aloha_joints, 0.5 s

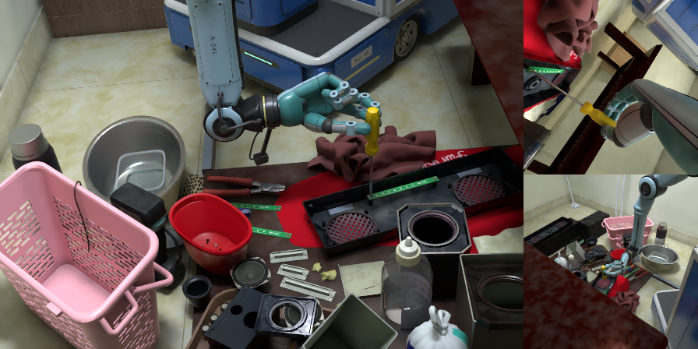R joints -38 95 23 57 -98 -91 -86, 505 525 225, -15 99 2, -99 -15 -2, 17, tips 18 39 148, 28 74 149, 8 73 149, -12 51 66, -26 49 61. Camera 1322 1165 1002, -50 -58 -65, -70 71 -10
[-0.657, 1.656, 0.401, 0.995, -1.713, -1.587, -1.505, 0.15, 0.018, 0.039, 0.148, 0.028, 0.074, 0.149, 0.008, 0.073, 0.149, -0.012, 0.051, 0.066, -0.026, 0.049, 0.061]

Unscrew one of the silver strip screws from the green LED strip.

[-0.722, 1.602, 0.491, 1.204, -1.227, -1.628, -1.738, 0.02, 0.023, 0.069, 0.136, 0.025, 0.055, 0.142, 0.007, 0.059, 0.142, -0.012, 0.052, 0.066, -0.025, 0.049, 0.062]
